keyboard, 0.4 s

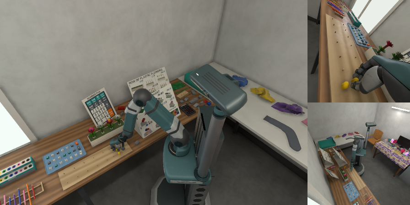R -314 1162 794, 0 100 0, -96 0 27, 10, tips 15 32 125, 24 56 126, 7 58 126. Base. Camera 1192, -2 66 75, 100 3 0

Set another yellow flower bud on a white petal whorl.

> r3 x10 thumb 1 7 -2 index 0 -3 0 middle 0 -2 0
